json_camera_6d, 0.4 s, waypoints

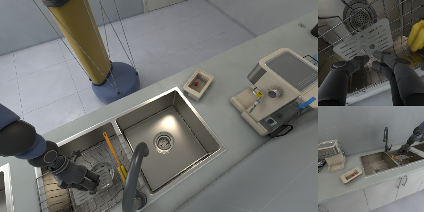R -292 339 602, 21 74 63, 98 -13 -17, 7, tips 0 -16 177, 15 14 178, -15 14 178. Camera 1485, 2 -48 -87
{"arm": {"position": [-0.292, 0.339, 0.602], "rotation": [0.050, -0.656, 0.753, 0.977, -0.126, -0.174], "gripper": 0.007, "thumb": [0.000, -0.016, 0.177], "index": [0.015, 0.014, 0.178], "middle": [-0.015, 0.014, 0.178]}}

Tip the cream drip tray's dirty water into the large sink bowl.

{"arm": {"position": [-0.290, 0.315, 0.563], "rotation": [0.043, -0.656, 0.753, 0.977, -0.129, -0.169], "gripper": 0.009, "thumb": [0.000, -0.017, 0.177], "index": [0.015, 0.016, 0.178], "middle": [-0.015, 0.016, 0.178]}}
